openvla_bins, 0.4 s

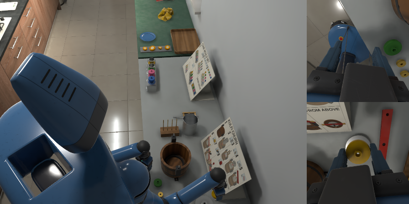R 346 499 1455, 15 65 75, 22 72 -66, 52. L -56 396 1655, 0 64 77, 81 45 -37, 68. Base. Camera 1587, 0 -66 -75

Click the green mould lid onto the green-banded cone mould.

104 97 155 129 90 92 104 177 171 108 125 145 148 185 128 128 128
